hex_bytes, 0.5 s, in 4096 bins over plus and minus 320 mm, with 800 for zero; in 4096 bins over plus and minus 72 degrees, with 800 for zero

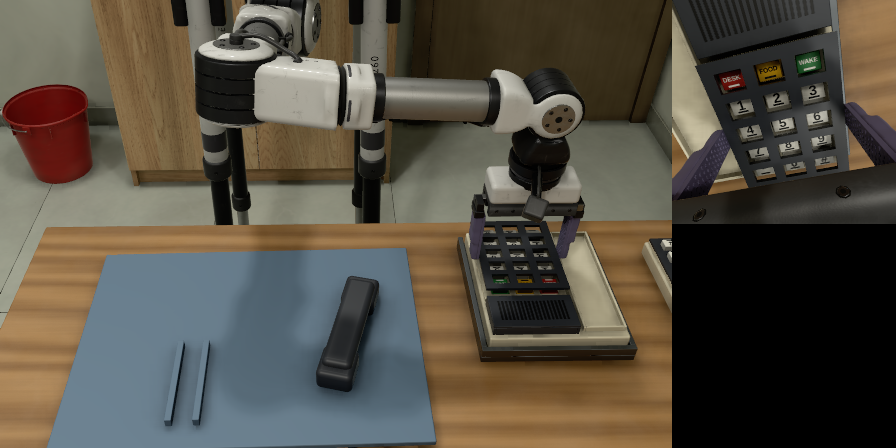R 245 657 736, 0 100 0, -100 0 -1, 108. Base. Camera 725, 0 64 77, 100 0 0

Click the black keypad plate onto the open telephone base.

8017FF84C800800800174800800800
